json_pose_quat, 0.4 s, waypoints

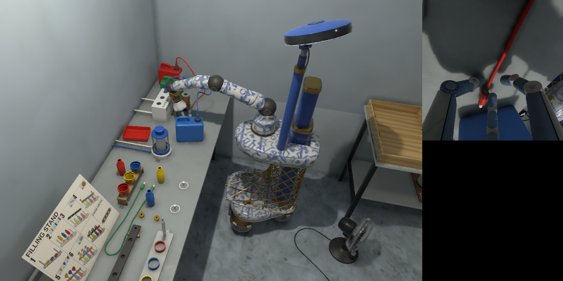R 573 -26 24, -38 7 -92, -92 9 38, 33, tips 0 -24 146, 21 12 147, -22 12 146. Base. Camera 96 1620 1415, 13 -72 -68, -98 -21 3
{"arm": {"position": [0.573, -0.026, 0.024], "rotation": [0.119, 0.658, -0.727, -0.154], "gripper": 0.033, "thumb": [0.000, -0.024, 0.146], "index": [0.021, 0.012, 0.147], "middle": [-0.022, 0.012, 0.146]}, "base": [0.000, 0.000, 0.000]}

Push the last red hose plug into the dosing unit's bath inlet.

{"arm": {"position": [0.571, -0.023, 0.024], "rotation": [0.101, 0.668, -0.719, -0.162], "gripper": 0.036, "thumb": [0.000, -0.027, 0.147], "index": [0.022, 0.013, 0.147], "middle": [-0.022, 0.012, 0.147]}}
